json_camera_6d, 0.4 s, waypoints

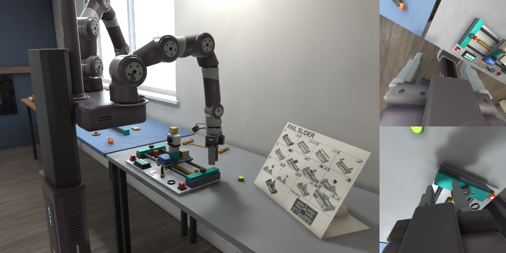R 103 147 1326, 0 97 25, -32 24 -92, 40. L -349 -183 1621, 1 97 25, 85 12 -52, 85. Base. Camera 567, -1 -97 -24
{"right": {"position": [0.103, 0.147, 1.326], "rotation": [0.949, 0.075, -0.308, -0.317, 0.237, -0.918], "gripper": 0.040}, "left": {"position": [-0.349, -0.183, 1.621], "rotation": [0.532, -0.214, 0.819, 0.846, 0.121, -0.519], "gripper": 0.085}, "base": [0.000, 0.000, 0.000]}

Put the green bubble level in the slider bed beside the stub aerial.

{"right": {"position": [0.228, 0.173, 1.328], "rotation": [0.946, 0.071, -0.317, -0.325, 0.237, -0.916], "gripper": 0.040}, "left": {"position": [-0.348, -0.183, 1.620], "rotation": [0.532, -0.214, 0.819, 0.847, 0.121, -0.518], "gripper": 0.085}, "base": [0.000, 0.000, 0.000]}
